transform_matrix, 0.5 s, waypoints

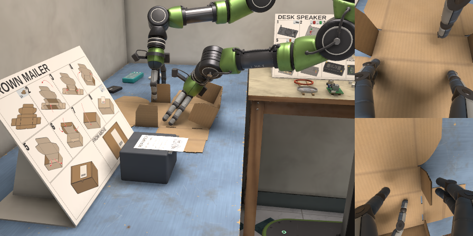R 645 -83 865, 0 -18 -98, -4 -98 18, 93, tips 0 -58 146, 12 52 147, -12 51 147. L 579 21 817, 58 0 -81, -5 -100 -3, 126, tips 0 78 144, 12 -75 146, -12 -80 144. Base. Camera 431 1221 1252, 10 -93 -35, -99 -11 -1
right matrix: 0.999 -0.040 0.003 0.645 -0.039 -0.984 -0.175 -0.083 0.010 0.175 -0.984 0.865; gripper: 0.093; thumb: 0.000 -0.058 0.146; index: 0.012 0.052 0.147; middle: -0.012 0.051 0.147
left matrix: 0.811 -0.046 0.584 0.579 -0.057 -0.998 0.001 0.021 0.583 -0.034 -0.812 0.817; gripper: 0.126; thumb: 0.000 0.078 0.144; index: 0.012 -0.075 0.146; middle: -0.012 -0.080 0.144
base: 0.000 0.000 0.000

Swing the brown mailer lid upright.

right matrix: 0.999 -0.036 -0.032 0.649 -0.038 -0.998 -0.057 -0.103 -0.030 0.058 -0.998 0.849; gripper: 0.072; thumb: 0.000 -0.045 0.146; index: 0.012 0.044 0.147; middle: -0.012 0.043 0.147
left matrix: 0.818 -0.052 0.573 0.577 -0.074 -0.997 0.014 0.023 0.570 -0.054 -0.820 0.803; gripper: 0.123; thumb: 0.000 0.074 0.145; middle: -0.012 -0.075 0.146
